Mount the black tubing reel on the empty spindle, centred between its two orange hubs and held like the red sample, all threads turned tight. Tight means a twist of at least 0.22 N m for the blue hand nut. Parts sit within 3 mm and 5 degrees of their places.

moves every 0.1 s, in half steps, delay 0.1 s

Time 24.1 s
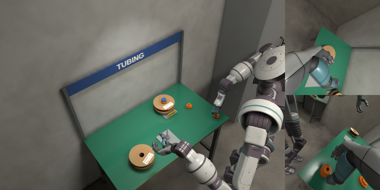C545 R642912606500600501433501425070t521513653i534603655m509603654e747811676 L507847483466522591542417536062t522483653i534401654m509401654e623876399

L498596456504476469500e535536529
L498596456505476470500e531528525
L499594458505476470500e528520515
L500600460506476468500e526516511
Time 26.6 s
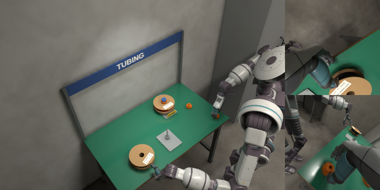C545 R642921606501600500433501425064t521516653i533601655m509601654e745815676 L497917469444538574478407530062t522483653i534401654m509401654e631891418

R500532500t500499500
R501524502
R500514500
R500508500
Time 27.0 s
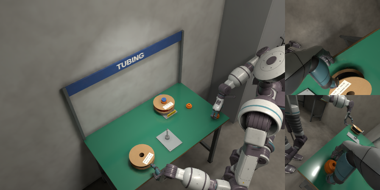C545 R642927606501600500433501425065t521515653i533601655m509601654e744819676 L497917469444538574478407530062t522483653i534401654m509401654e631891418

R500504500
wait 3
Rt500503500i500497500m500497500
Rt500505500i500495500m500495500
R501500502i500495500m500495500
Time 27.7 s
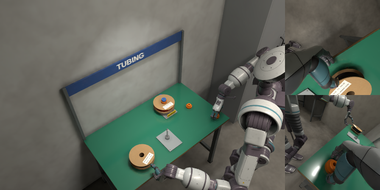C545 R642928606501600500433501425062t521516653i533599655m509599654e744820675 L497917469444538574478407530062t522483653i534401654m509401654e631891418

Rt500504500i500495500m500495500
Rt500504500i500495500m500495500
Rt500504500i500495500m500495500
Rt500504500i500495500m500499500
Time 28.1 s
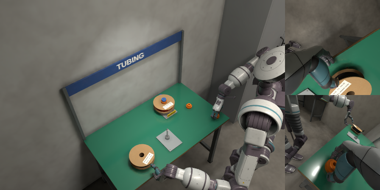C545 R642928606501600500433501425052t522521653i533593655m509593654e744819675 L497917469444538574478407530062t522483653i534401654m509401654e631891418

Ri500499500m500499500
Rt501511498i500496499m500495498
Rt501519496i499492498m499491497
Rt501521496i499490498m499490497
